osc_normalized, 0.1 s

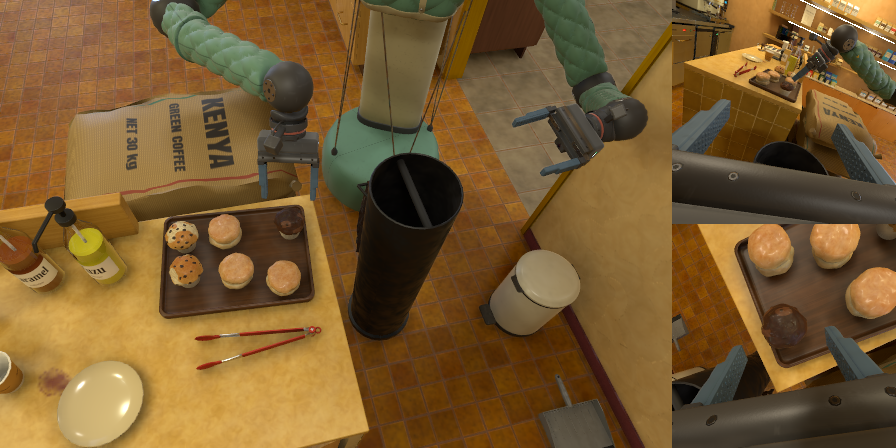R 910 -112 991, 44 10 -89, 23 -97 0, 85. L 709 340 1057, 54 -84 -7, -83 -55 14, 110. Camera 1423 85 1744, -52 -10 -85, -25 97 4

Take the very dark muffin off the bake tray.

[0.024, 0.005, -0.058, 0.000, 0.000, 0.000, -0.55, 0.000, 0.000, 0.000, 0.000, 0.000, 0.000, -1.00]
